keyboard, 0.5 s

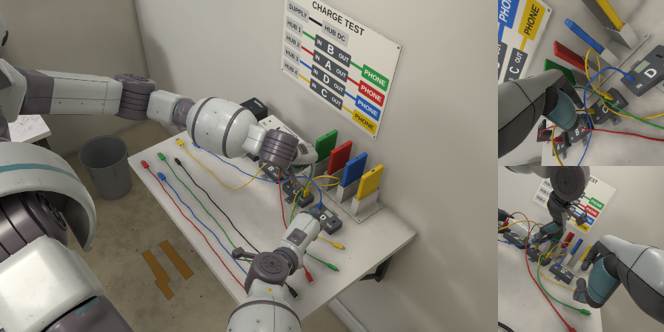R 157 982 679, 36 82 45, 52 -57 64, 10, tips 24 37 134, 26 80 135, 9 54 93. L 128 1011 929, -22 93 30, -80 0 -60, 6, tips 21 -39 153, 23 -77 155, 8 -54 93. Base. Camera 1882, 0 73 69, 100 0 0

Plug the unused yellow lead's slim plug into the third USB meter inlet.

L> x6 thumb 2 -9 -1 index 3 9 -1
